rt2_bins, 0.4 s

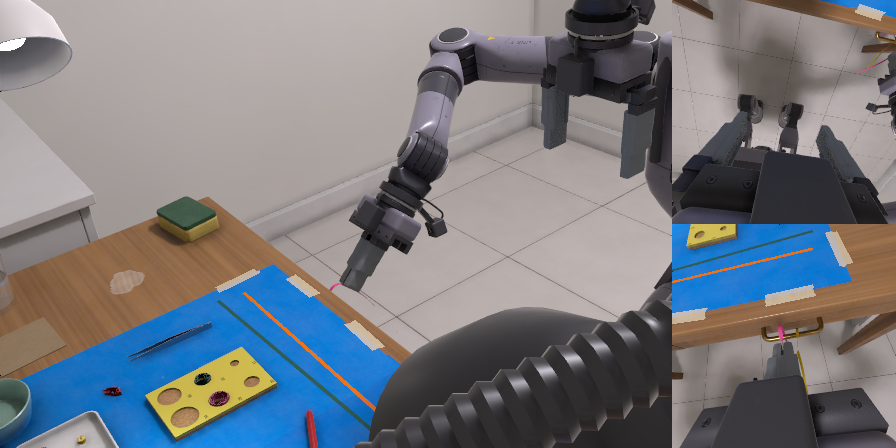R 540 -351 734, 71 1 -70, 0 -100 -1, 1. L 401 -48 998, 0 0 -100, 0 -100 0, 94. Camera 1033 443 1385, -44 -74 -51, -82 57 -11

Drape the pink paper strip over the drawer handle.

0 157 130 103 128 115 128 254 128 128 128 128 128 128 0
